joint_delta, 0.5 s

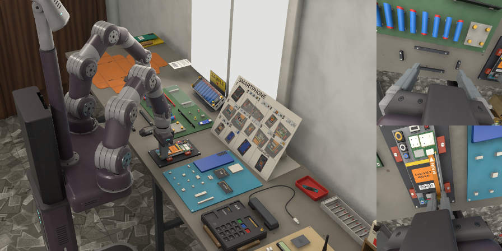R joints -39 29 31 93 0 26 38, 361 51 32, 0 0 -100, 1 -100 0, 12. L joints 25 14 31 93 0 41 -25, 407 349 135, 0 0 -100, 0 -100 0, 94. Torso joints 680. Base. Camera -323 -1472 1354, 38 72 -58, 89 -46 0

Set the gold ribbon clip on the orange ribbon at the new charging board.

R500504500497500500500515 L500501499499500501500500 B500500500
